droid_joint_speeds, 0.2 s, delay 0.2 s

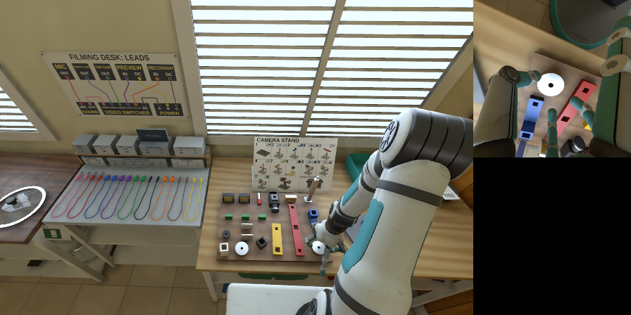R joints 25 36 133 0 11 -83, 383 -147 860, 0 0 -100, 53 85 0, 68, tips 0 -42 147, 112 -36 130, 24 34 147, -24 34 147, -112 -36 130. Torso joints 773. Base. Camera 23 189 1722, 70 3 -71, 4 -100 0

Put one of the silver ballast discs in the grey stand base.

[0.00, 0.28, -0.12, 0.00, -0.16, -0.04, 0.57, 0.000, 0.000, 0.000, 0.000, 0.000, 0.000, 0.000, 0.000, 0.000, 0.000, 0.000, 0.000, 0.000, 0.000, 0.000, 0.000, 0.000, 0.000, 0.00]
